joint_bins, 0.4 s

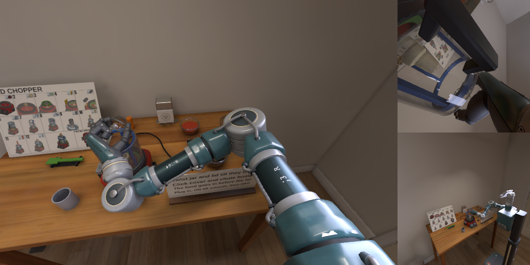R joints 86 4 -107 110 -27 -90 17, 538 179 260, 94 -26 21, 23 96 18, 41, tips 15 15 124, 24 71 125, 7 72 125, -10 43 56, -22 42 51. Torso joints 689. Base. Camera 137 -14 557, 74 -11 -67, -15 -99 0

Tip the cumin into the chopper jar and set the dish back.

126 139 177 132 214 149 128 68 128 128 128 128 128 128 128 128 128 128 128 128 128 128 128 129 128 128 128
